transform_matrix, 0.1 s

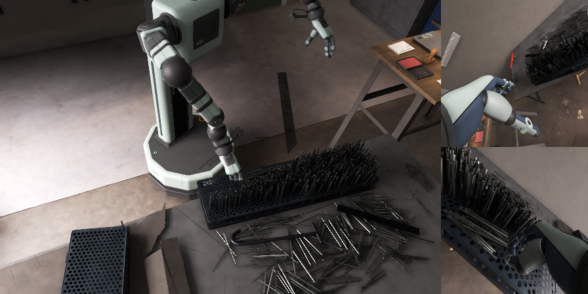R 540 -245 84, 14 19 -97, 88 -47 4, 0, tips 15 32 91, 16 45 92, 6 37 56, -8 35 50. L 504 221 409, 0 0 -100, -100 0 0, 81, tips 13 10 103, 18 -89 104, 3 -89 105, -11 -90 102. Base. Camera 987 -880 1161, -42 49 -76, 73 68 4
right matrix: 0.452 0.880 0.143 0.540 0.861 -0.473 0.186 -0.245 0.231 0.039 -0.972 0.084; gripper: 0.000; thumb: 0.015 0.032 0.091; index: 0.016 0.045 0.092; middle: 0.006 0.037 0.056; ring: -0.008 0.035 0.050
left matrix: 0.000 -1.000 -0.002 0.504 -1.000 0.000 0.000 0.221 0.000 0.002 -1.000 0.409; gripper: 0.081; thumb: 0.013 0.010 0.103; index: 0.018 -0.089 0.104; middle: 0.003 -0.089 0.105; ring: -0.011 -0.090 0.102
base: 0.000 0.000 0.000

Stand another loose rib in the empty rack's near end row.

right matrix: 0.385 0.916 0.112 0.548 0.919 -0.392 0.042 -0.244 0.083 0.087 -0.993 0.100; thumb: 0.015 0.035 0.089; index: 0.017 0.041 0.090; middle: 0.006 0.037 0.055
left matrix: 0.000 -1.000 -0.001 0.504 -1.000 0.000 0.000 0.221 0.000 0.001 -1.000 0.409
